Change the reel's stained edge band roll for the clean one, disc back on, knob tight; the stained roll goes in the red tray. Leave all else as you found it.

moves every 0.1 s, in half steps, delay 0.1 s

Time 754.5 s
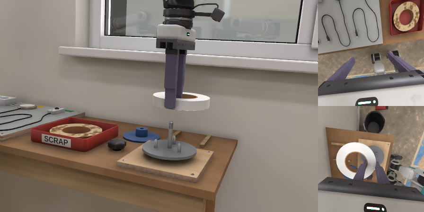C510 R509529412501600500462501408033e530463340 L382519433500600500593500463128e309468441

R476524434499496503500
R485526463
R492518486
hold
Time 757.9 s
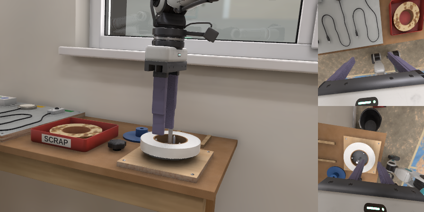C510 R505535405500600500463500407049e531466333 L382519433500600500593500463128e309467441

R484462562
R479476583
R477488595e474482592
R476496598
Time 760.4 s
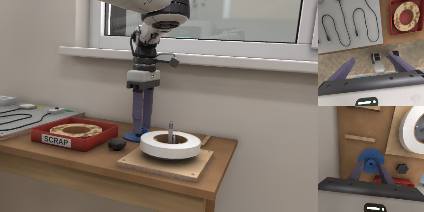C510 R492558459500600500463500407054e502477386 L382519433500600500593500463128e309467441

hold
R500500500
hold
hold
R500500500500500500460
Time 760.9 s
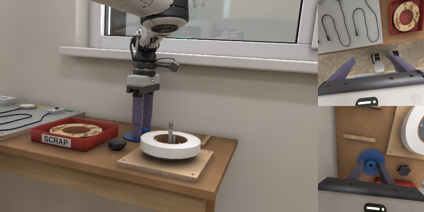C510 R492559459500600500463500407054e502477386 L382519433500600500593500463128e309467441

R500500500500500500460
R500500500500500500460
R500500500500500500460
R500500500500500500490
R500500500500500500490
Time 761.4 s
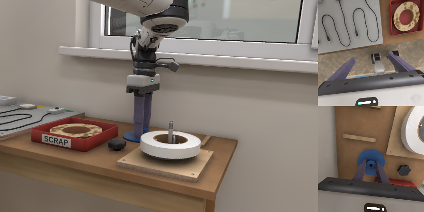C510 R492559459500600500463500407035e502477386 L382519433500600500593500463128e309467441

R500488500500500500490
R500470500
R500444500
R500420500
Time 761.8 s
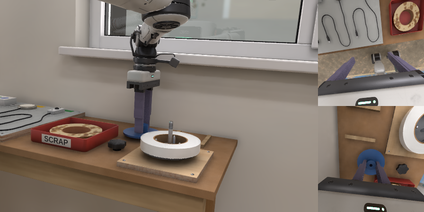C510 R492553459500600500463500407035e503474386 L382519433500600500593500463128e309467441

R504406494
R506404483
R513412463e532450466
R525428438e548456447
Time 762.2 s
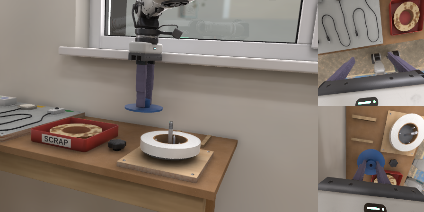C510 R493532455500600501463501407035e508464381 L382519433500600500593500463128e309467441

R533452420
R538476412
R539490407
R540498405
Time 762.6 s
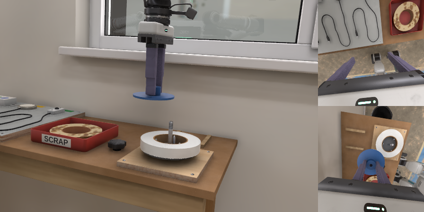C510 R502525434500600501463501407035e521460364 L382519433500600500593500463128e309467441

R538506406
R538514410
R530522428
R518528454
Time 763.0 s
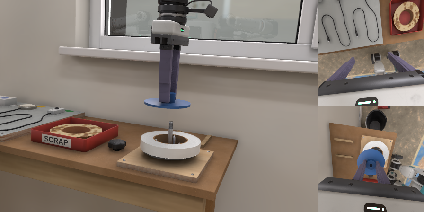C510 R509528418500600501463501407035e529462345 L382519433500600500593500463128e309467441

R508530477
R503528492
R501518497
R500506500
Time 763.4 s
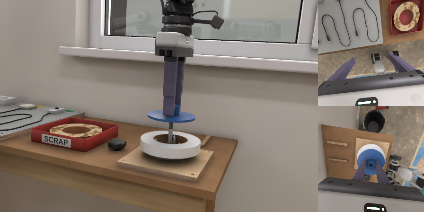C510 R510533415500600500463500407035e530465342 L382519433500600500593500463128e309467441

hold
R501500502
hold
R500502500
R500506500
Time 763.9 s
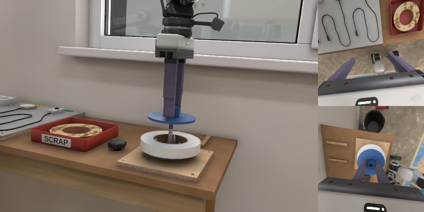C510 R510534415500600500463500407035e530465342 L382519433500600500593500463128e309467441

R500508500
R500510500
R500510500
R500510500
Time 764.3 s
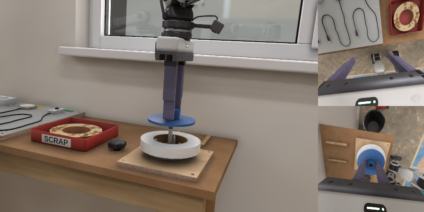C510 R510536415500600500463500407035e530466342 L382519433500600500593500463128e309467441

R500510500
R500512500
R500512500
R500510500e500498500
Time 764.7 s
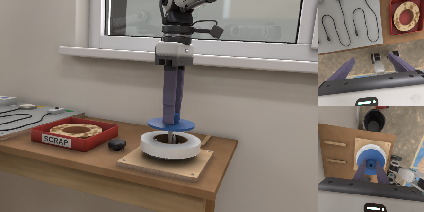C510 R510538415500600500463500407035e530466343 L382519433500600500593500463128e309467441

R500510500e500498500
R500510500
R500512500
R500510500
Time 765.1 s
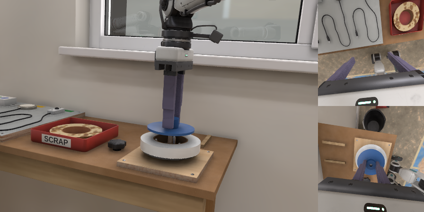C510 R510541415500600500463500407035e530467343 L382519433500600500593500463128e309467441

R500510500
R500510500
R500512500
R500512500
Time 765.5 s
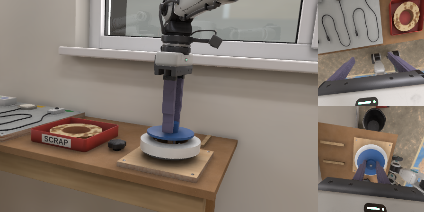C510 R510543415500600500463500407035e530468343 L382519433500600500593500463128e309467441

R500510500
R500510500
R499510498
R499508498
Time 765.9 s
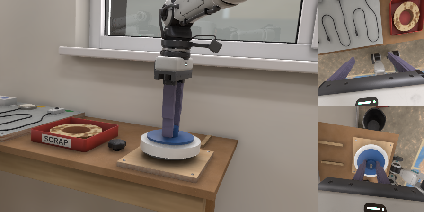C510 R510546415500600500463500407035e530468343 L382519433500600500593500463128e309467441

R500506500
hold
hold
R500500500
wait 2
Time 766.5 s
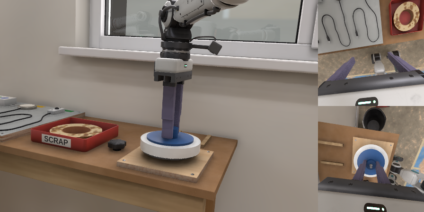C510 R510546415500600500463500407035e530468343 L382519433500600500593500463128e309467441

hold
R500500500500500500523
hold
hold
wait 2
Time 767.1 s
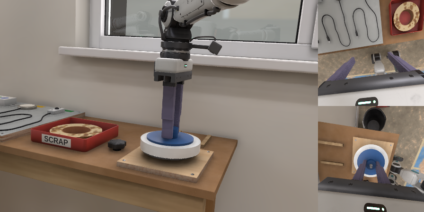C510 R510546415500600500463500407056e530468343 L382519433500600500593500463128e309467441

hold
R500498500
R500484500
R500466500
R498450501
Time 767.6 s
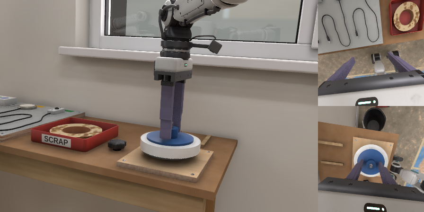C510 R510543415500600500463500407058e530467343 L382519433500600500593500463128e309467441

R491444504
R465452516
R438466529
R417480539
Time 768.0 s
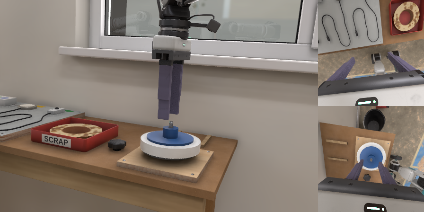C510 R505533417500600500463500407058e528464347 L382519433500600500593500463128e309467441

R405496542e474488570
R405518542e468492573
R415540540
R438566529
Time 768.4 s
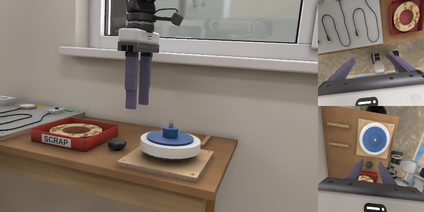C510 R485534426500600500463500407058e521463363 L382519433500600500593500463128e309467441

R464578517
R483566507
R494544502
R500522500
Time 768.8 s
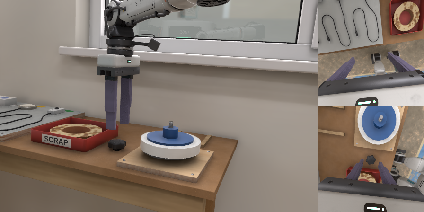C510 R478548430500600499463500407058e519469368 L382519433500600500593500463128e309467441

hold
hold
R500502500
R500514500
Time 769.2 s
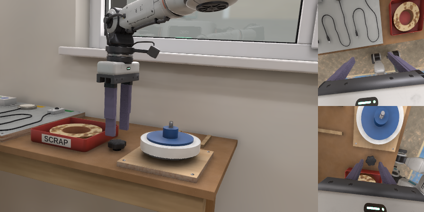C510 R478550430500600500463500407058e519470368 L382519433500600500593500463128e309467441

R500528500500498500500
R500536500
R500536500
R498530501
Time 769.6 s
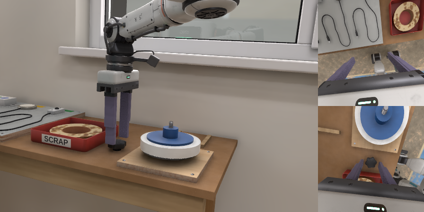C510 R478557429500600500464500407058e519473369 L382519433500600500593500463128e309467441

R498522501
R500512500
hold
hold
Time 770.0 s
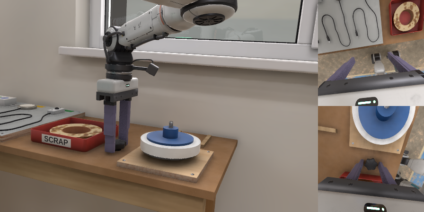C510 R478560430500600500464500407058e518475369 L382519433500600500593500463128e309467441

R500498500500500500460
R500500500500500500460
R500500500500500500460
hold
R500500500500500500460
hold
R500496500
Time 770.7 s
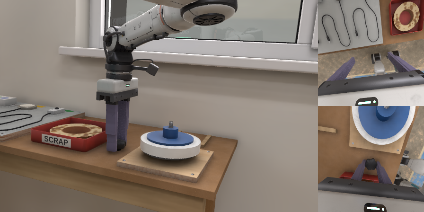C510 R478560430500600500464500407041e518475369 L382519433500600500593500463128e309467441

R500480500
R500458500
R500436500
R500424500500498500500
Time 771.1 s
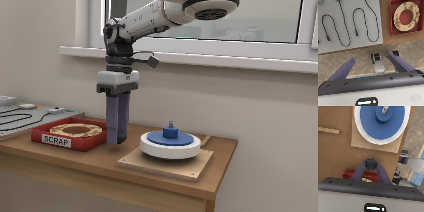C510 R478549430500600500464500407041e519471368 L382519433500600500593500463128e309467441

R504428499500486500500
R506436498500472500500e500466496
R510444494498466501500
R516446492498464501500
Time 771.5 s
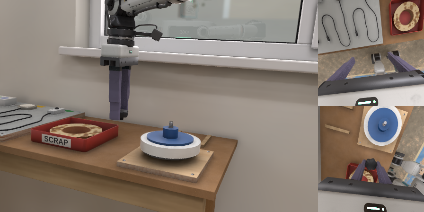C510 R479537429500600500481500402041e520464366 L382519433500600500593500463128e309467441

R528452489500464500500
R536458483499464498500
R543470479500464500500
R550480478500466500500
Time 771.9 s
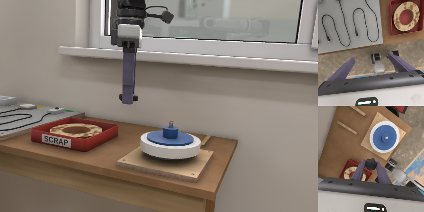C510 R486528426500600500509500400041e523461360 L382519433500600500593500463128e309467441

R553488477500466500500
R553494477499464498500
R553500475499464498500
R553504475500464500500
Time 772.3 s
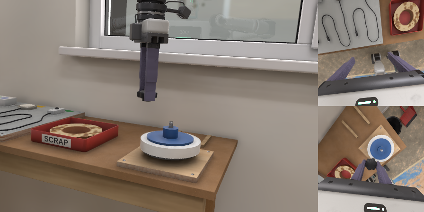C510 R498526420500600500535500406041e527462351 L382519433500600500593500463128e309467441

R553508477500464500500
R551514478499466498500
R538524483499470498500e508504471
R525530488499476498500
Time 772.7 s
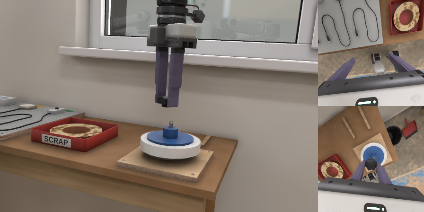C510 R509530416500600500558500419041e529464343 L382519433500600500593500463128e309467441

R513528495
R504524499500496500500
R500512500
hold
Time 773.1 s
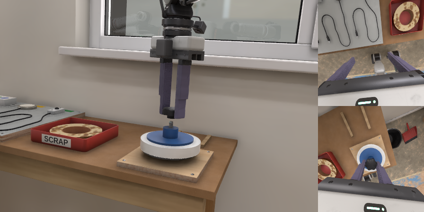C510 R510534415500600500563500422041e530466342 L382519433500600500593500463128e309467441

hold
R500502500
R500506500
R500510500
R500510500
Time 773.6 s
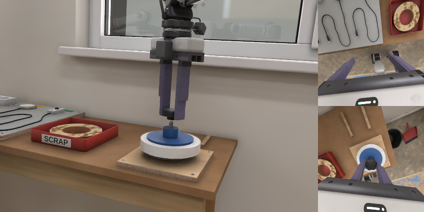C510 R510535415500600500563500422041e530466342 L382519433500600500593500463128e309467441

R500510500
R500510500
R500512500
R501512502
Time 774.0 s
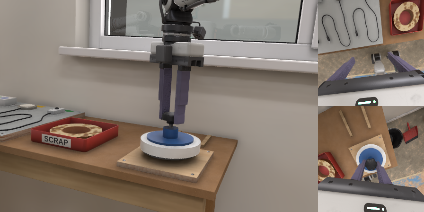C510 R510538415500600500563500422041e530467342 L382519433500600500593500463128e309467441

R500508500
R500506500
hold
hold
R500506500500544500500
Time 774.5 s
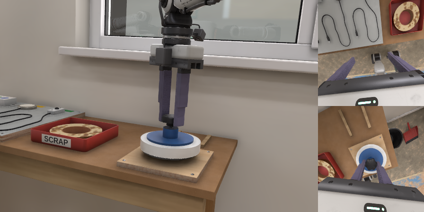C510 R510538415500600500563500422041e530467342 L382519433500600500593500463128e309467441

R500506500500590500500
R500506500500606500500
R500506500500606500500e499496503
R500506500500606500500
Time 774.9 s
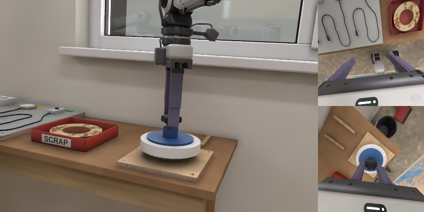C510 R510539415500600500495500400041e530467343 L382519433500600500593500463128e309467441

R500506500500606500500
R500506500500606500500
R500506500500606500500
R500506500500608500500e500498500
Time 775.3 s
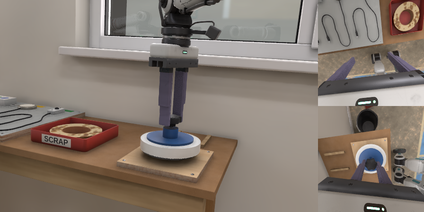C510 R510539415500600500419500442041e530467343 L382519433500600500593500463128e309467441

R500506500500608500500
R499506498500606500500
R499506498500606500500
R499506498500606500500e500498500
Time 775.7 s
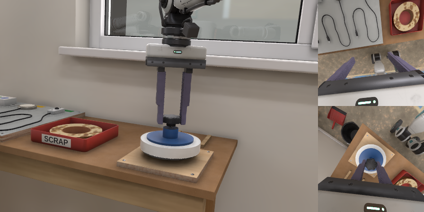C510 R510539415500600500400500508041e530467343 L382519433500600500593500463128e309467441

R499506498500606500500
R499506498500608500500
R499506498500608500500e500498496
R499506498500606500500
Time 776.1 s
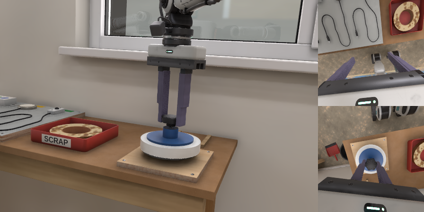C510 R510539415500600500437500578041e530466343 L382519433500600500593500463128e309467441

R499506498500606500500
R497506499500606500500
R497506499500606500500e500496500
R498506501500606500500
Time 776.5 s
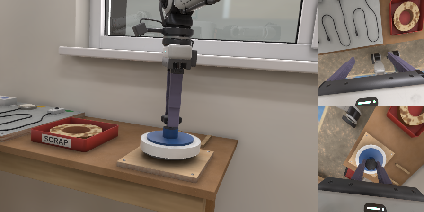C510 R510539415500600500512500599041e530466343 L382519433500600500593500463128e309467441

R498506501500608500500
R498506501500608500500
R498506501500598500500
R498506501500562500500
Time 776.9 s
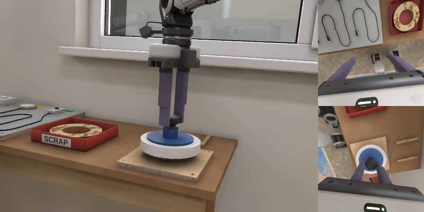C510 R510539415500600500578500562041e530466343 L382519433500600500593500463128e309467441

hold
hold
hold
R500500500
hold
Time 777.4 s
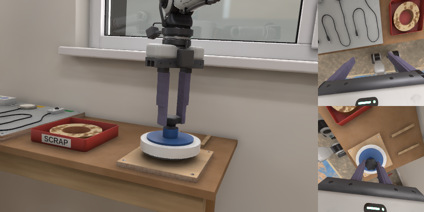C510 R510539415500600500584500554041e530466343 L382519433500600500593500463128e309467441

hold
hold
R501500502500500500516
hold
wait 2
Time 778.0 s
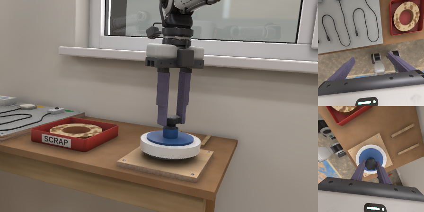C510 R511539415500600500584500554057e530466343 L382519433500600500593500463128e309467441

hold
hold
R499502498500484500500
R497504499500442500500
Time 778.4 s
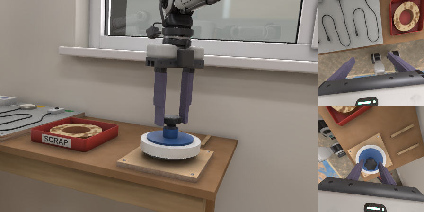C510 R510539415500600500581500559057e530466343 L382519433500600500593500463128e309467441

R498504501500406500500
R500502500500394500500
R500502500500392500500
R500500500500392500500e500498500
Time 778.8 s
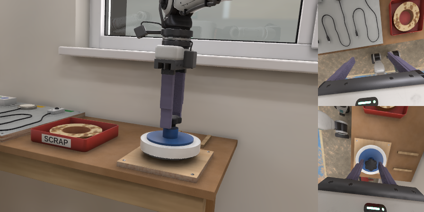C510 R510539415500600500518500598057e530468343 L382519433500600500593500463128e309467441

R500500500500392500500
R500500500500392500500
R500500500500392500500
R500498500500392500500e500496496
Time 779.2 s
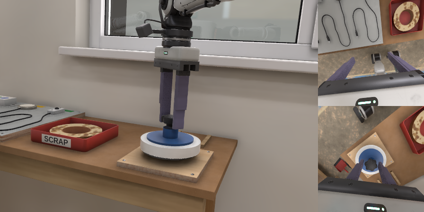C510 R510539415500600500440500580057e530468343 L382519433500600500593500463128e309467441

R500500500500394500500
R500498500500394500500
R500498500500392500500
R500500500500392500500
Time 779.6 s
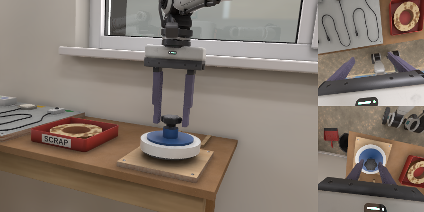C510 R510539415500600500401500511057e530468343 L382519433500600500593500463128e309467441

R500502500500392500500e500498500
R500500500500392500500
R500498500501392502500
R500500500500392500500
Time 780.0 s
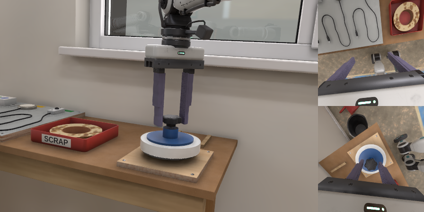C510 R510539415500600500431500427057e530468342 L382519433500600500593500463128e309467441

R500500500500392500500e499496503
R500500500500392500500
R501498502500392500500
R500500500500392500500
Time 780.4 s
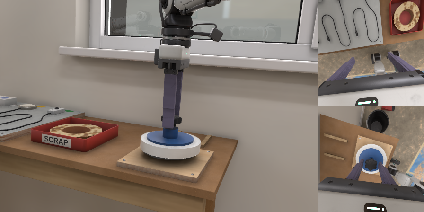C510 R510539415500600500497500400057e530468342 L382519433500600500593500463128e309467441

R500500500500392500500
R500500500500394500500e500498500
R500500500499394498500
R500498500499392498500
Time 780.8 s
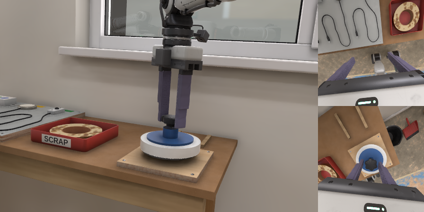C510 R510539415500600500570500429057e530468342 L382519433500600500593500463128e309467441

R500500500500392500500
R500500500500392500500e499496503
R502500499500408500500
R500498500500450500500
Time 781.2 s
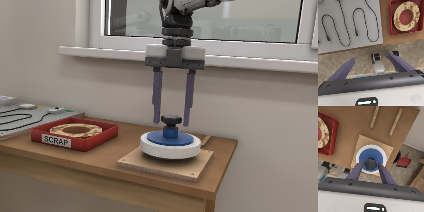C510 R510539415500600500600500499057e530468342 L382519433500600500593500463128e309467441

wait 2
R500500500500502500460
R500500500500500500460
R500500500500500500460
hold
